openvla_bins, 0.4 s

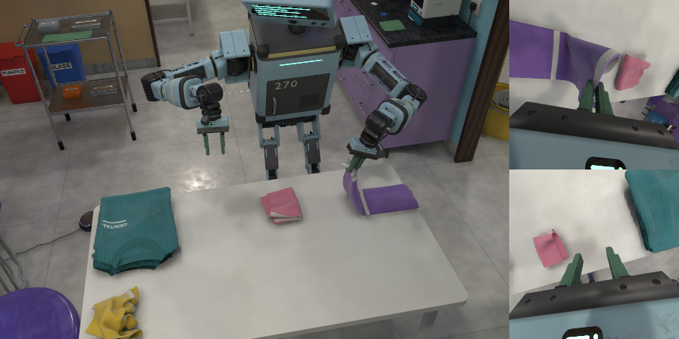R -141 -66 1777, 7 94 32, -100 8 -2, 44. L 359 0 1811, -33 78 53, -94 -19 -29, 7. Base. Camera 2172, -5 -76 -65

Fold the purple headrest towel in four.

128 128 128 128 128 128 101 165 120 128 127 113 146 10 128 128 128
